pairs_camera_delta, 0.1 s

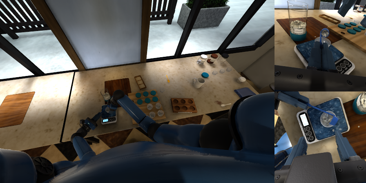R -214 135 820, -42 49 76, -1 -84 54, 66. L -321 196 852, 51 -62 59, 85 44 -28, 6. Base. Head -10 57. Camera 922, 0 -54 -84

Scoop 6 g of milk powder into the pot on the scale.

R: position x=-1 y=+0 z=+1 rotation rx=+0.0 ry=+0.1 rz=+0.0 | L: position x=-3 y=+4 z=+5 rotation rx=+3.2 ry=+2.1 rz=-1.3 grip=-6 | base forward=+0 left=+0 turn_left=+0.0 | head pan=+0.0 tilt=-0.1
